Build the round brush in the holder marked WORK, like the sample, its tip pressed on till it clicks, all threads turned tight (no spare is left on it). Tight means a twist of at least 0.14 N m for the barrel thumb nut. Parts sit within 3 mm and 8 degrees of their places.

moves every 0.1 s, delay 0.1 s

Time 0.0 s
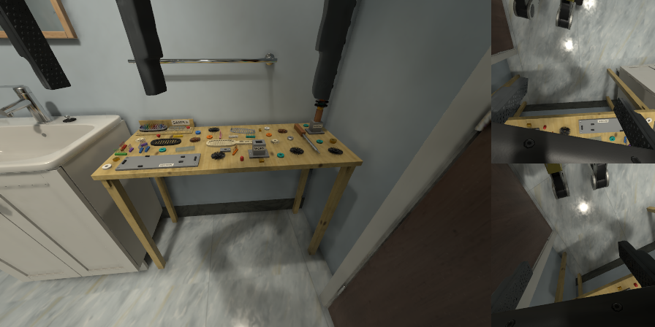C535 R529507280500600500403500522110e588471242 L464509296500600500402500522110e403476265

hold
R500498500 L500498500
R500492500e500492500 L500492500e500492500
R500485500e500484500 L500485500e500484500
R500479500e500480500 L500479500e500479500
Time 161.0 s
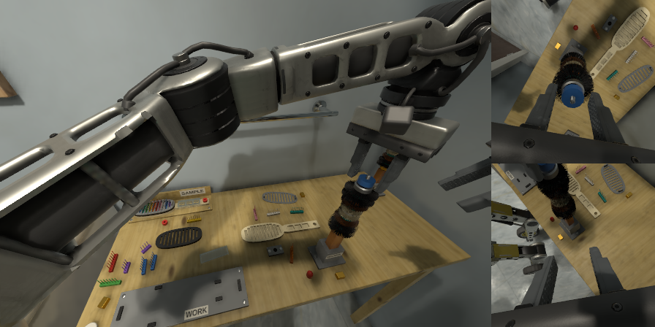C535 R591554301445582517529500596042e628524221 L557552309500600500446500584041e487513301

L500500500500450500500
L500500500500446500500
L500500500500445500500
L500500500500445500500
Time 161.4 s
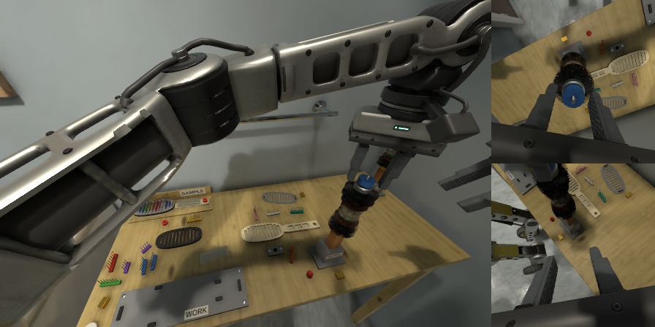C535 R591554301445582517529500596042e628524221 L557552308500600500407500536041e487512301

L500500500500445500500
L499500500500446500500e498493499
L499500500500446500500
L500500500500445499500
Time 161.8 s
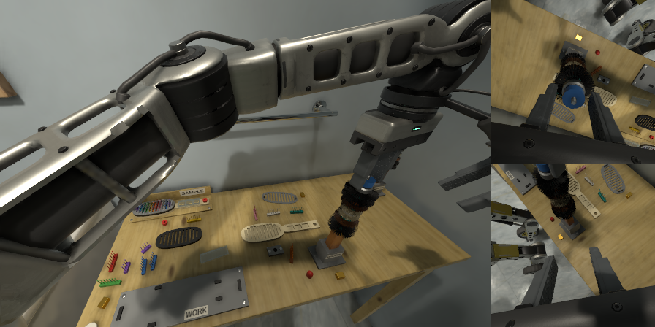C535 R591554301445582517529500596042e628524221 L557552308500600500411500455041e486510300

L501500500500445500500
L500500500500445500500
L500500500500446500500
L500500500500446500500
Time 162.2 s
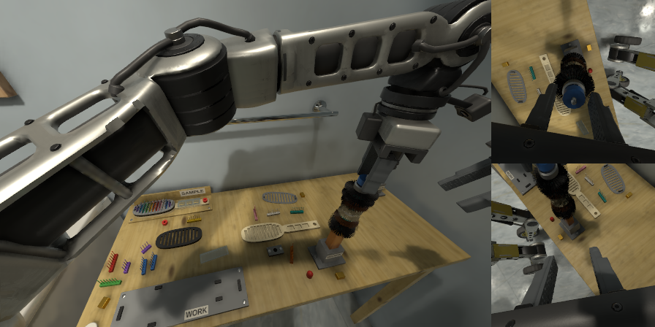C535 R591555301445582517529500596042e628524221 L557552308500600500484500401041e486508300

L500500500500445500500
L500500500500445500500
L500500500500445500500
L500500499500446500500
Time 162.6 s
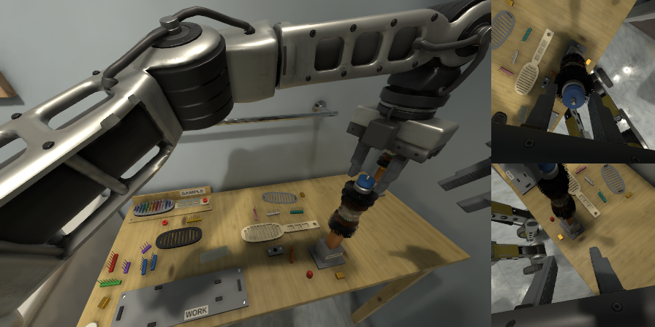C535 R591555301445582517529500596042e628524221 L557553309500600500562500422041e486506299

L500500500500446500500
L500500500500445500500
L500500500500445500500
L500500500500446500500
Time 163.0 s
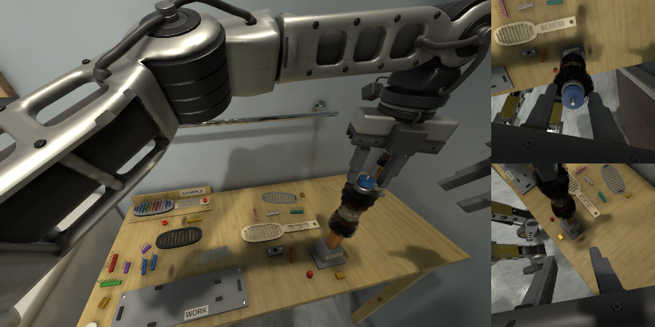C535 R591555301445582517529500596042e628524221 L557553308500600500600500494041e486504298

L500500500500446500500
L500500500500445500500e501490493
L500500500500445500500
L500499500500445500500
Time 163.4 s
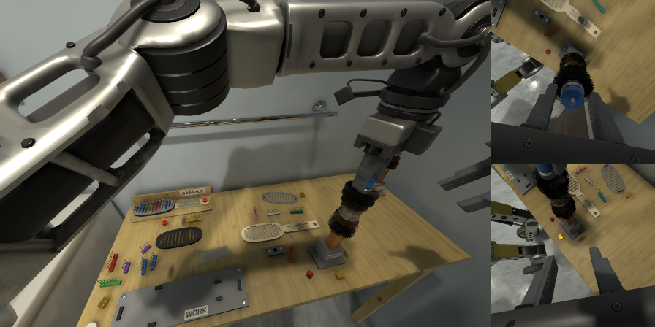C535 R591554301445582517529500596042e628524221 L557552308500600500579500562041e486501296

L500500500500458500500
L500500500500480500500
hold
hold
